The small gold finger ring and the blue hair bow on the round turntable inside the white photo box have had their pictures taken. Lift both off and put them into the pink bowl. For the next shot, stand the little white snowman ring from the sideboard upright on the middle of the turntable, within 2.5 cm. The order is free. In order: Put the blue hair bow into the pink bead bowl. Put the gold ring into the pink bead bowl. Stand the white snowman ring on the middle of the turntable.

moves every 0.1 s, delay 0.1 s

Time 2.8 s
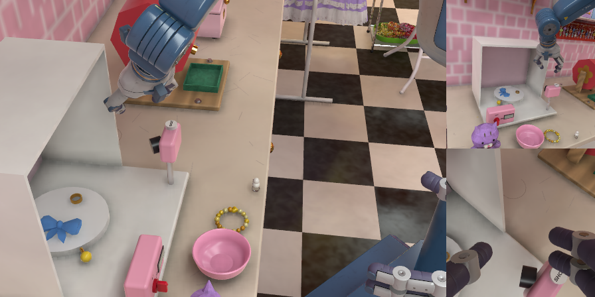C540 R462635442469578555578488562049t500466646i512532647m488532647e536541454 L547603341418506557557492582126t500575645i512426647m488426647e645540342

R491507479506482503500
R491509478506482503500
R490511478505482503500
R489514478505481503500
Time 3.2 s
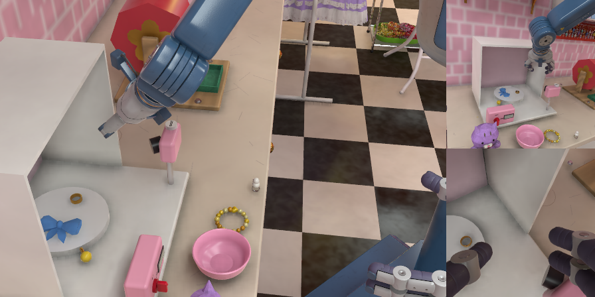C540 R456639432452572551560484578049t500466646i512532647m488532647e538546447 L547603341418506557557492582126t500575645i512426647m488426647e645540342

R489517479506482503500
R488520478505481502500
R486525478504481502500
R483529479503481502500
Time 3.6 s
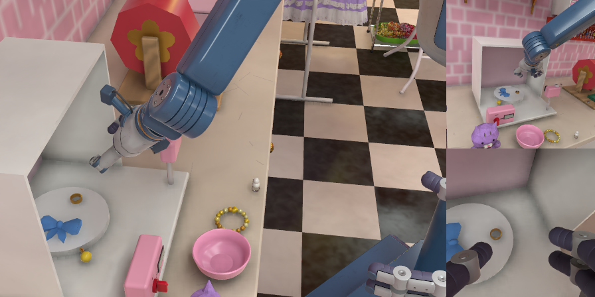C540 R451646423440567543541479589049t500466646i512532647m488532647e537553444 L547603341418506557557492582126t500575645i512426647m488426647e645540342

R480531482502481501500
R477533484500481500500
R477531488499481499500
R479527493499482499500
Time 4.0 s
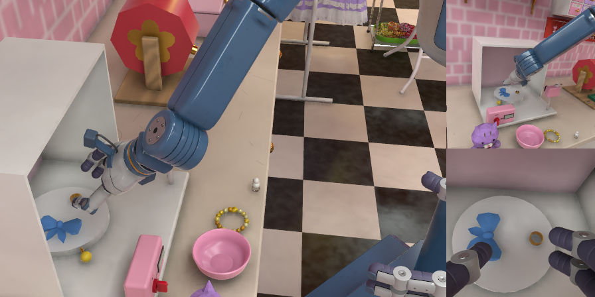C540 R441660414430566528516477596049t500466646i512532647m488532647e532566443 L547603341418506557557492582126t500575645i512426647m488426647e645540342

R483519497498485499500
R488511500498490500500
R494503502498494501500
hold
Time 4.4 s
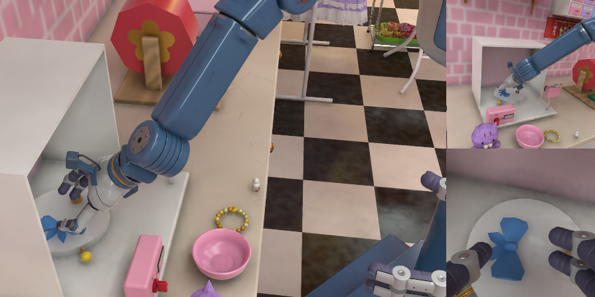C540 R433668410428568514498478598049t500466646i512532647m488532647e528575446 L547603341418506557557492582126t500575645i512426647m488426647e645540342

hold
R505498505
hold
R503501505
R500505505501500499500
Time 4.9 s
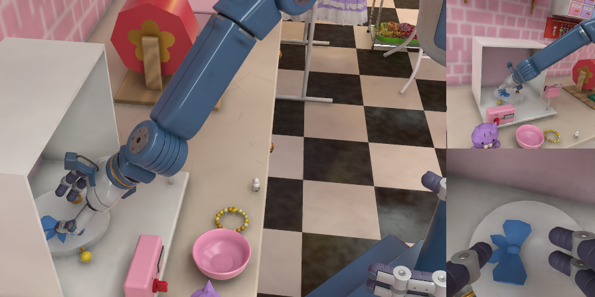C540 R432668410427567512497479598049t500466646i512532647m488532647e527576446 L547603341418506557557492582126t500575645i512426647m488426647e645540342

R499510505
R500514506
R503515507501501500500
R507512508
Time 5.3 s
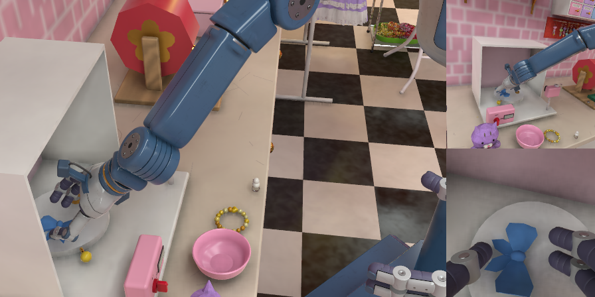C540 R429672409428568512497479598049t500466646i512532647m488532647e526584447 L547603341418506557557492582126t500575645i512426647m488426647e645540342

R510507509
hold
hold
R512501511
